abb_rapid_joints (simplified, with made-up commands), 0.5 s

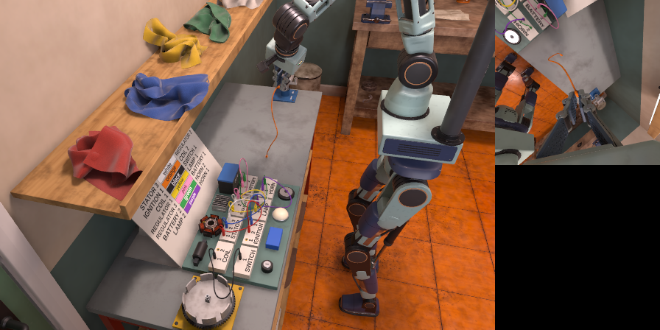R joints 1 14 39 111 -39 75 -13, 422 90 1160, 16 -50 -85, 90 -29 34, 8. Torso joints 434. Base. Camera 244 1104 1721, 21 -72 -66, -97 -25 -3
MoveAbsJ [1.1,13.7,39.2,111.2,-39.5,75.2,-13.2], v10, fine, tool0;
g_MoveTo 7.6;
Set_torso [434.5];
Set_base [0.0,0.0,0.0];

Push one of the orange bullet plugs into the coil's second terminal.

MoveAbsJ [-4.3,9.7,40.2,96.1,-21.2,93.2,6.2], v300, fine, tool0;
g_MoveTo 0.0;
